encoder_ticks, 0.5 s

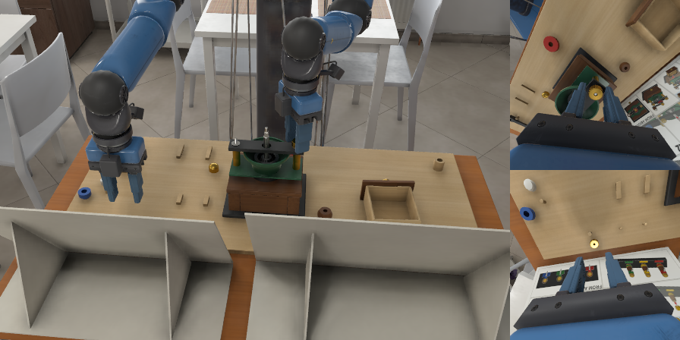R joints 5 43 44 0 -87 -5, 666 -268 124, 0 0 -100, 0 100 0, 39. L joints -19 21 89 0 -111 -42, 527 58 170, -1 0 -100, 88 48 -1, 34. Torso joints 800. Base. Camera 1393 53 787, -78 -7 -63, -9 100 0
2106,2533,2551,2048,1059,1990,39,1828,2285,3065,2050,790,1568,34,800,0,0,2048

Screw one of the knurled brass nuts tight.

2106,2533,2551,2048,1059,1990,39,1826,2284,3067,2046,789,2335,34,800,0,0,2048
